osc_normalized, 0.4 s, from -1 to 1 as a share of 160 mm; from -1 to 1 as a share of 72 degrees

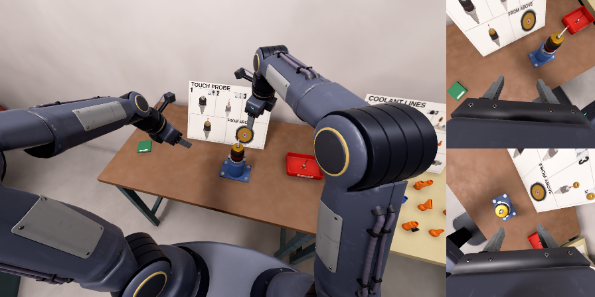R 550 -10 317, 18 4 -98, 90 -41 15, 69. L 450 240 269, 41 -29 -87, -58 -82 0, 70. Base. Head 10 50. Camera 48 15 743, 63 11 -77, 18 -98 0

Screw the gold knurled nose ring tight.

[0.224, -0.376, 0.212, 0.042, -0.181, 0.002, -0.26, -0.001, -0.003, 0.001, 0.000, 0.000, 0.000, -0.27, 0.000, 0.000, 0.000, 0.000, 0.000]
